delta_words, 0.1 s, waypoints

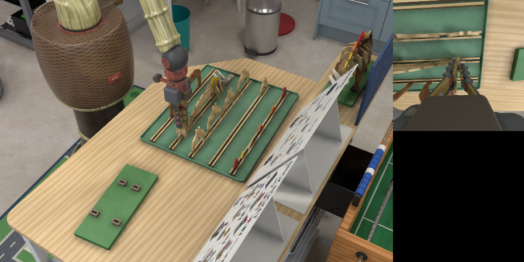R -94 1092 1139, 0 100 0, -51 0 -86, 5. Base. Camera 1171, -2 71 71, 100 3 0

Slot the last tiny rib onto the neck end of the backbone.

R down 8 tipaway 0 close 5 B500501500
